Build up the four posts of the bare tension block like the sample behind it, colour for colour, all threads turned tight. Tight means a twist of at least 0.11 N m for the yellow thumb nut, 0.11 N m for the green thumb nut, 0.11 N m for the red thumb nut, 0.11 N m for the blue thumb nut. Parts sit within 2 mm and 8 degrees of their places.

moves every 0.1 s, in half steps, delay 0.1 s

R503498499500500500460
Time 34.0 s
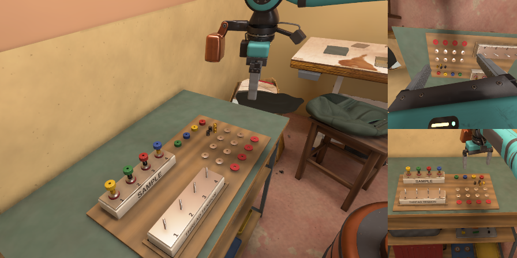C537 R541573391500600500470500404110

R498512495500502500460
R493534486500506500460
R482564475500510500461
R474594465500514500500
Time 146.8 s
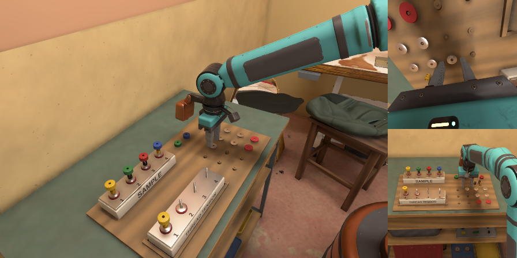C537 R514631404500600500445500417037

R500526500
R501516498
hold
hold
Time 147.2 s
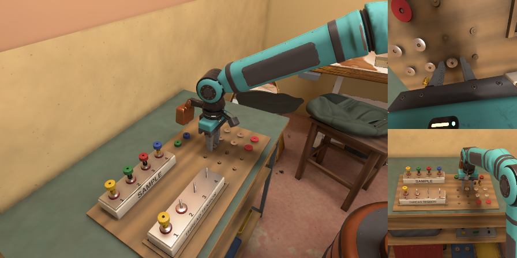C537 R514635404500600500445500417037

R503498499500500500463
hold
hold
hold
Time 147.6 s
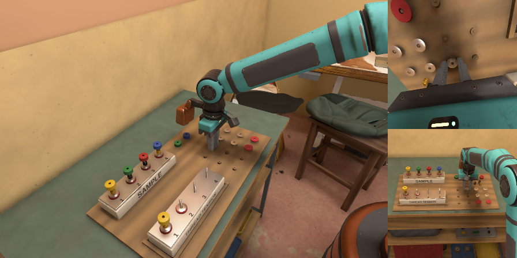C537 R514635404500600500445500417025

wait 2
R500474496
R497448488
R486424461
R478418430
R467424401
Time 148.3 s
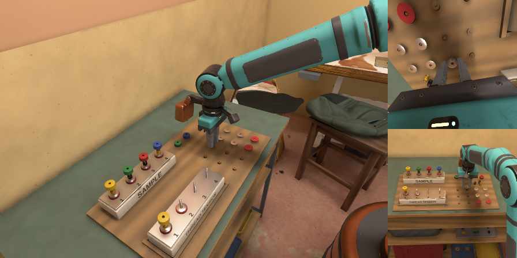C537 R513630403500600500445500417025

R459430382
R456438374
R456442370
R455454367
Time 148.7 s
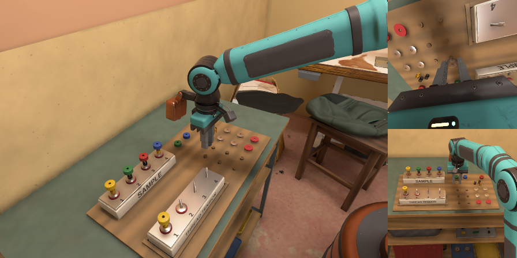C537 R508619386500600500445500417025

R454464365
R453476362
R453488362
R452494364
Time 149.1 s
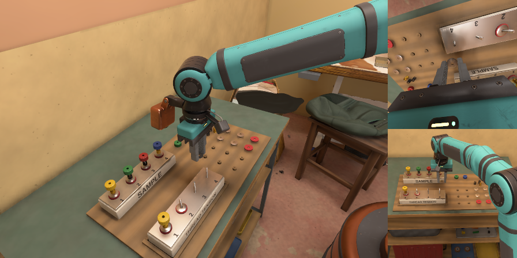C537 R500613365500600500445501417025

R454498369
R459502382
R467506401
R476516429
